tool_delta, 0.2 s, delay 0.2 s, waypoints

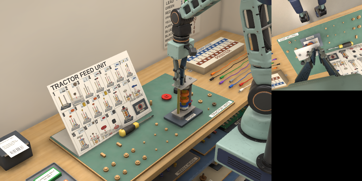R 153 738 1289, -1 100 0, -74 -1 -67, 12. Base. Camera 1748, -2 52 86, 100 4 0

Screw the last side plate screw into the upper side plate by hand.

R499500500500500489504 B500500500
